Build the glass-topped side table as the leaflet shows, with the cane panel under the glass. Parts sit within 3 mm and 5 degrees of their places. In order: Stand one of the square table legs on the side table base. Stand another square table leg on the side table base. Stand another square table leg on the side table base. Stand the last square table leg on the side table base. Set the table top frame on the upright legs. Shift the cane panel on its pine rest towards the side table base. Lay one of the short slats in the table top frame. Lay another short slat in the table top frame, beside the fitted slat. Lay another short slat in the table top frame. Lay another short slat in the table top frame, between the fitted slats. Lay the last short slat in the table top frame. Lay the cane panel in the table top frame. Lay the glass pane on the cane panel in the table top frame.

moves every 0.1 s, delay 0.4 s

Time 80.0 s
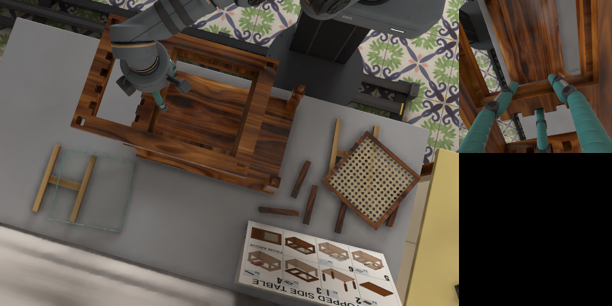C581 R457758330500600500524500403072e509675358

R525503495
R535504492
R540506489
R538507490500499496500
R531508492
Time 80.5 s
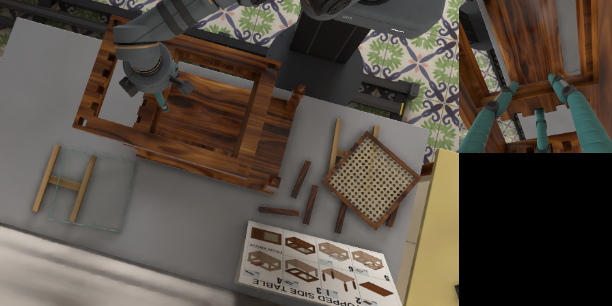C581 R459759329500600499524499403072e511674358

R522506496
R512502499
hold
hold
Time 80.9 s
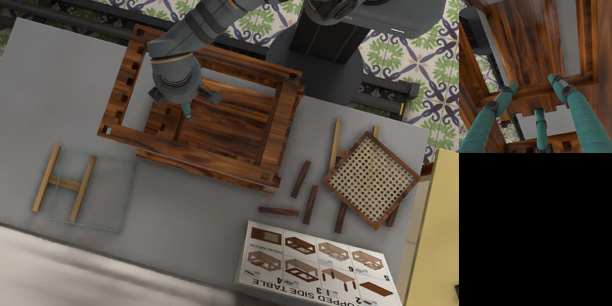C581 R472763325499600499524499403072e521667355

hold
hold
hold
R503495501
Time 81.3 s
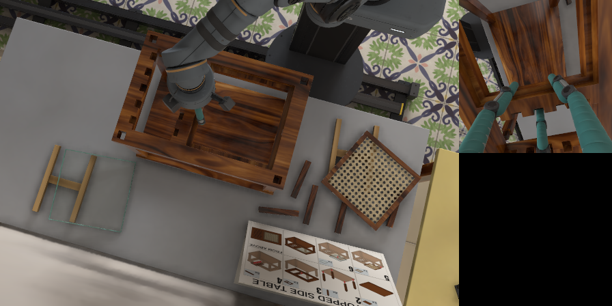C581 R480767323501600500525499403072e523667354

R504495501
hold
hold
hold
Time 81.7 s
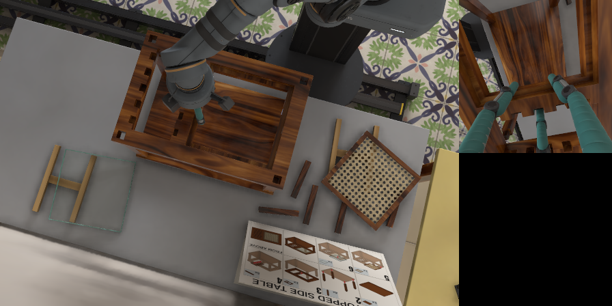C581 R480767323501600499525499403072e523667354

R501501501
R501505502499500498500
R501507502
R501507502499500497500
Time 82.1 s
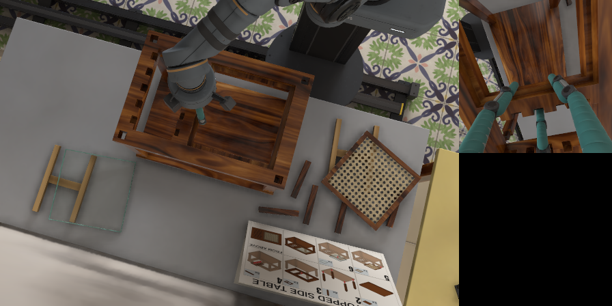C581 R481767323501600499525499403072e524666354

R501506502
R501503501
R501502500
R502503500
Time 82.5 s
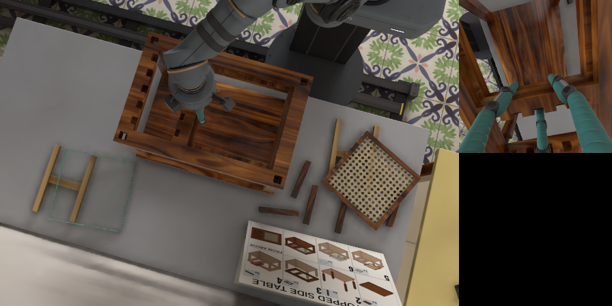C581 R480770323501600499525499403072e523667354

R501505501
R501506501
R502506501
R501505501
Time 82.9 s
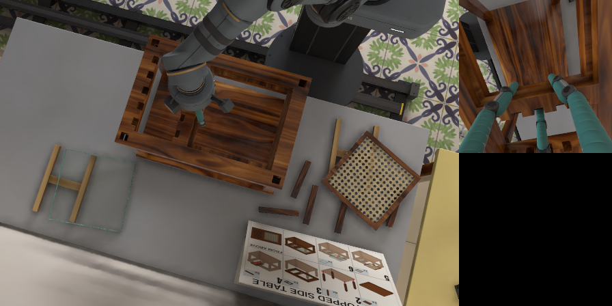C581 R480774324501600499525499403072e521669353

R501501501
hold
hold
R501505501500500500516
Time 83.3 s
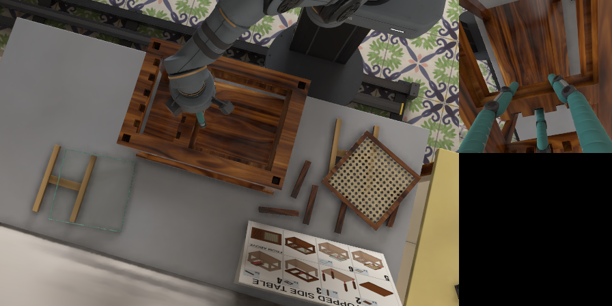C581 R480779324501600499525499403072e519670352

hold
hold
hold
hold
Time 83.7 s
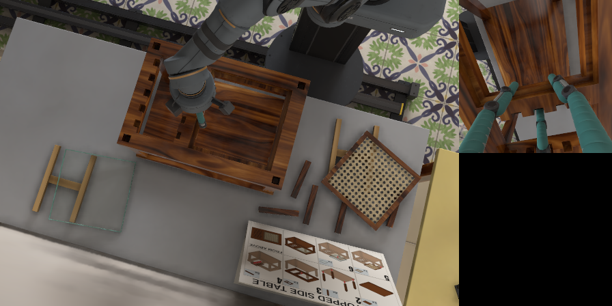C581 R480779324501600499525499403072e519670351

hold
R500493499
R500483500
R501475500
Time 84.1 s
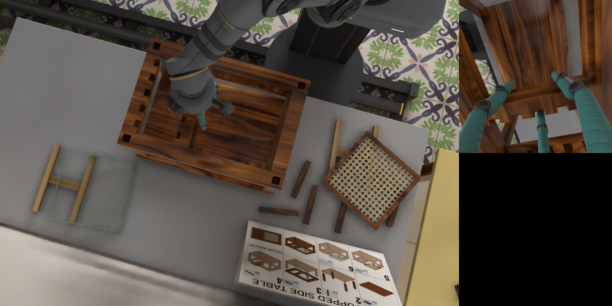C581 R480780324501600499525499403088e519671351

R501472500
R504471497501497500500
R509470492502492500500
R517473486504486500460
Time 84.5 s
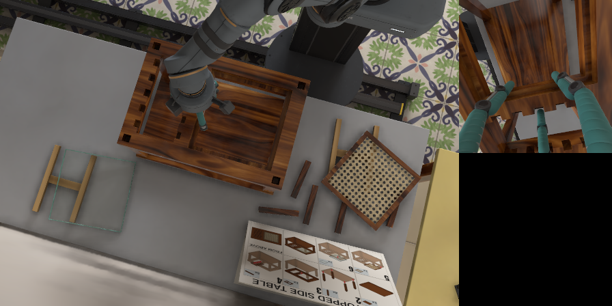C581 R480777324501600499525499403088e520669352

R524480481506480501460
R529489476508475501460
R535495473509471502462
R538500473509468502500
